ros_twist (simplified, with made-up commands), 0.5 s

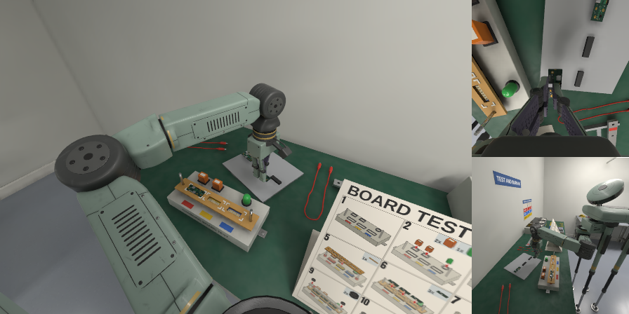R 654 120 94, 0 -5 -100, 92 -39 1, 6. Base. Head 23 41. Camera 234 33 534, 69 29 -66, 39 -92 0

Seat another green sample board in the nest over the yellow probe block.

twist: {linear: {x: -0.176, y: 0.126, z: 0.025}, angular: {x: 0.01, y: 0.00, z: 0.32}}
gripper: {position: 0.000}
cmd_vel: {linear: {x: 0.000, y: 0.000}, angular: {z: 0.000}}
head: {pan: 0.00, tilt: 0.00}
